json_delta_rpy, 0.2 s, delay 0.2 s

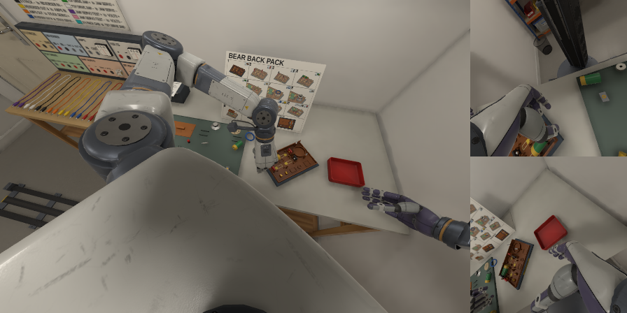R 488 -141 146, -35 84 -41, 80 4 -61, 96, tips 15 -12 123, 21 106 124, 4 106 125, -13 107 122, -28 104 102. L 350 196 83, 17 18 -97, 55 80 24, 21, tips 15 -22 125, 15 -72 126, 6 -43 74, -10 -40 66, -22 -39 60. Base. Head 47 60. Camera 95 49 633, 33 36 -87, 74 -68 0

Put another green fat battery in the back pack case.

{"left": {"position": {"x": -37.7, "y": 12.6, "z": -2.8}, "rotation": {"roll": -2.5, "pitch": 3.7, "yaw": -8.3}}}
